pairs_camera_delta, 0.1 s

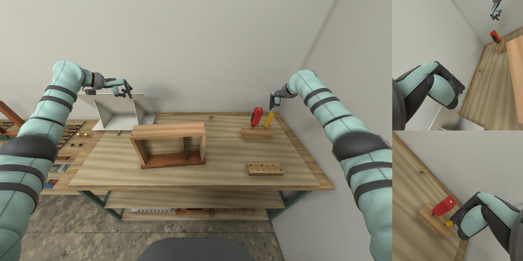R 380 -113 687, 0 75 66, 0 -66 75, 0, tips 17 37 68, 15 39 104, 5 37 63. L -302 -155 621, 30 57 76, -66 70 -26, 0, tips 18 -37 68, 15 -40 105, 5 -37 63. Base. Head 0 42. Camera 684, 0 -73 -68

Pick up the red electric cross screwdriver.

R: position x=+0 y=-1 z=-1 thumb thumb_x=+0 thumb_y=+0 thumb_z=+0 index index_x=-1 index_y=+1 index_z=+0 middle middle_x=+0 middle_y=+0 middle_z=+0 | L: position x=-1 y=-1 z=-1 thumb thumb_x=+0 thumb_y=+0 thumb_z=+0 index index_x=+0 index_y=+0 index_z=+0 middle middle_x=+0 middle_y=+0 middle_z=+0 | base forward=+46 left=+6 turn_left=+0.0
